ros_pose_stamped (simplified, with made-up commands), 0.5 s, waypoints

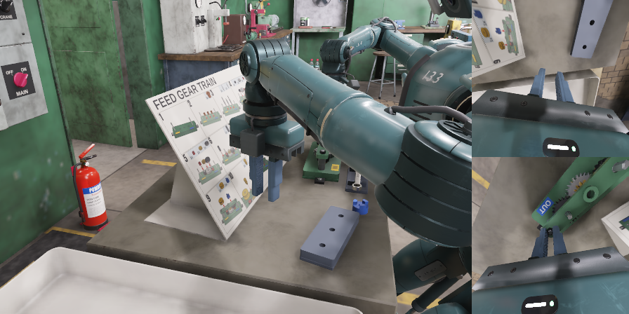R 314 -223 940, 0 -1 -100, 57 82 0, 12. L 380 289 987, -1 0 -100, -93 37 1, 22. Base. Camera 260 812 1274, 29 -88 -39, -95 -30 -2
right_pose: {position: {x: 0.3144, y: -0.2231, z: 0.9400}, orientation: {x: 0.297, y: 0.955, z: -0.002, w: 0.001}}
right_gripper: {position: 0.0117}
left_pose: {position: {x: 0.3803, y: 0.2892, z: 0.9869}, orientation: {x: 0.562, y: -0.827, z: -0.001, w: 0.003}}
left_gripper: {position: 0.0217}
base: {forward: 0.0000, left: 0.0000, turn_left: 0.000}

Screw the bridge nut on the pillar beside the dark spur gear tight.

right_pose: {position: {x: 0.3145, y: -0.2230, z: 0.9390}, orientation: {x: 0.706, y: 0.708, z: -0.001, w: 0.000}}
right_gripper: {position: 0.0000}
left_pose: {position: {x: 0.3803, y: 0.2892, z: 0.9871}, orientation: {x: 0.562, y: -0.827, z: -0.001, w: 0.003}}
base: {forward: 0.0001, left: -0.0001, turn_left: 0.000}
